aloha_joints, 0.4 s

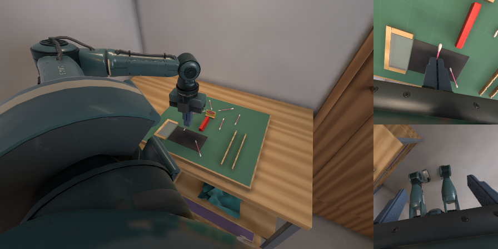R joints 109 36 -84 120 -69 97 -94, 338 -98 261, 0 0 -100, 0 -100 0, 110. L joints 100 96 -111 114 84 -80 54, 325 464 74, 1 0 -100, 58 -82 0, 1. Torso joints 367. Base. Head 58 43. Camera 73 70 500, 39 62 -68, 85 -53 0
[1.745, 1.680, -1.929, 1.994, 1.470, -1.403, 0.943, 0.01, 1.894, 0.623, -1.470, 2.089, -1.196, 1.685, -1.641, 1.00, 0.367, 0.000, 0.000, 0.000, 1.010, 0.752]

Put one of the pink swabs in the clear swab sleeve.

[1.762, 1.767, -2.046, 2.031, 1.398, -1.329, 0.813, 0.00, 1.893, 0.624, -1.472, 2.090, -1.199, 1.684, -1.641, 1.00, 0.367, 0.000, 0.000, 0.000, 1.010, 0.752]
